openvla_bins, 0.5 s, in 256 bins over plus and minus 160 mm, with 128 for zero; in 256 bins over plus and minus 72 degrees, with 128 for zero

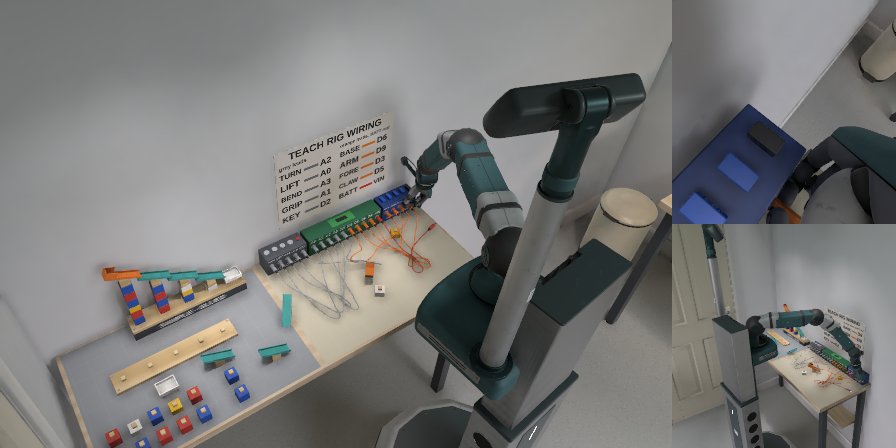R 248 -55 2039, -55 69 47, 67 2 75, 0, tips 20 36 106, 19 56 108, 7 45 63. Base. Camera 1449, 1 -70 -71

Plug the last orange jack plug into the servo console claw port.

128 128 128 128 128 128 21 127 120 129 127 137 130 128 128 129 128 128 128
